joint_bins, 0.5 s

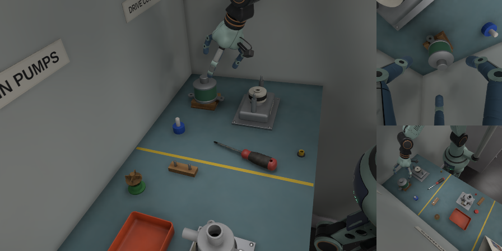R joints 20 13 109 6 26 -52, 512 -183 1053, 40 -14 -90, 82 48 29, 105, tips 0 -61 146, 52 31 147, -53 30 147. Torso joints 285. Base. Camera 241 622 1473, 36 -70 -62, -92 -37 -11

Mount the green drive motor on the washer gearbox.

126 137 126 128 120 121 190 128 128 128 128 128 128 128 128 128 128 128 128 128
